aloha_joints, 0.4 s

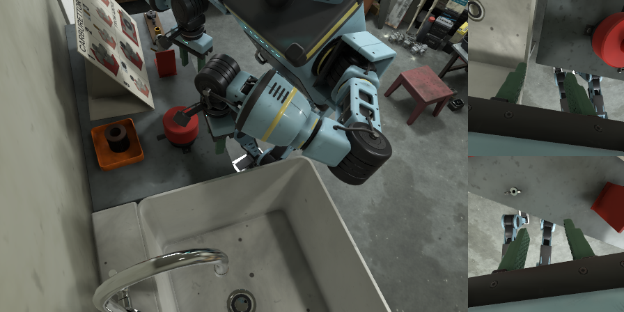R joints 145 31 -88 127 -68 89 -100, 355 -91 118, -1 0 -100, 28 -96 0, 50. L joints 144 41 -87 106 109 -101 47, 478 185 168, 0 0 -100, -34 -94 0, 54. Torso joints 298. Base. Camera 781 568 878, -37 -38 -85, -78 62 6
[2.515, 0.723, -1.521, 1.846, 1.910, -1.762, 0.816, 0.49, 2.522, 0.545, -1.538, 2.223, -1.188, 1.560, -1.743, 0.45, 0.298, 0.000, 0.000, 0.000]

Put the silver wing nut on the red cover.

[2.522, 0.923, -1.504, 1.864, 1.892, -1.841, 0.646, 0.49, 2.431, 0.371, -1.640, 2.116, -1.341, 1.465, -1.628, 0.45, 0.298, 0.000, 0.000, 0.000]
